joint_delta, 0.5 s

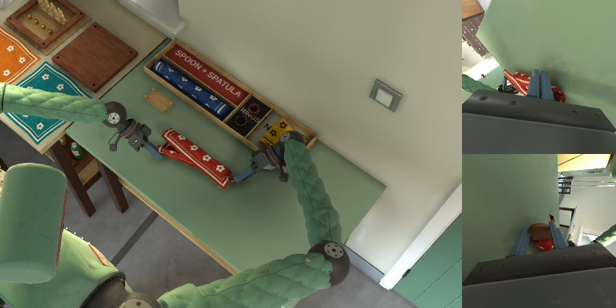R joints 68 28 -96 75 132 -91 -37, 692 -50 39, -79 38 -48, -52 2 86, 39. L joints 35 66 -68 116 101 -34 -8, 589 226 26, 13 -76 -64, 56 59 -58, 2. Torso joints 735. Base. Camera 16 -562 1809, 36 30 -88, 64 -77 0

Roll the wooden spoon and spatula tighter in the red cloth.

R500500500500500500500491 L520505477505493518710498 B500500500
